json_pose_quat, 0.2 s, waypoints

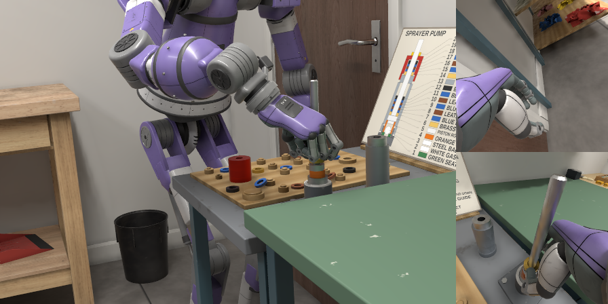R 650 -246 861, -7 38 -92, 98 19 0, 12, tips 17 27 107, 18 64 108, 7 44 67, -10 42 59. L 197 276 435, 0 0 -100, -100 1 0, 34, tips 15 -22 124, 21 -72 125, 4 -71 126, -12 -72 122. Base. Camera 1365 -990 1121, -78 59 -22, 62 78 -7
{"right": {"position": [0.650, -0.246, 0.861], "rotation": [0.153, -0.622, -0.758, -0.128], "gripper": 0.012, "thumb": [0.017, 0.027, 0.107], "index": [0.018, 0.064, 0.108], "middle": [0.007, 0.044, 0.067], "ring": [-0.010, 0.042, 0.059]}, "left": {"position": [0.197, 0.276, 0.435], "rotation": [0.000, -0.705, 0.709, 0.001], "gripper": 0.034, "thumb": [0.015, -0.022, 0.124], "index": [0.021, -0.072, 0.125], "middle": [0.004, -0.071, 0.126], "ring": [-0.012, -0.072, 0.122]}, "base": [0.000, 0.000, 0.000]}

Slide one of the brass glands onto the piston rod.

{"right": {"position": [0.650, -0.246, 0.859], "gripper": 0.009, "thumb": [0.017, 0.028, 0.106], "index": [0.018, 0.062, 0.107], "middle": [0.007, 0.044, 0.068]}, "left": {"thumb": [0.015, -0.022, 0.125], "index": [0.021, -0.071, 0.125], "middle": [0.004, -0.072, 0.126], "ring": [-0.012, -0.073, 0.122]}}
